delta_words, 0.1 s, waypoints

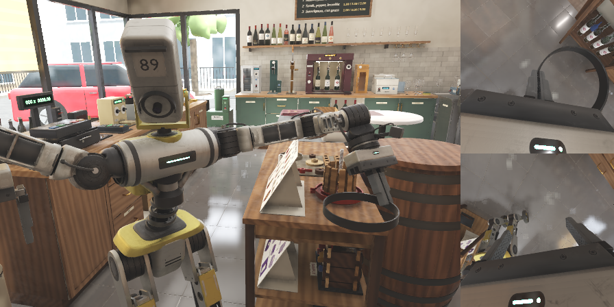R -385 270 430, 0 100 0, -78 0 -62, 110. L 349 316 676, 22 83 -52, -92 0 -39, 3. Base. Camera 645, -1 28 96, 100 2 0

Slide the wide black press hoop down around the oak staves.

R left 1 tipaway 0 L right 0 cw 1 close 3 B531501574
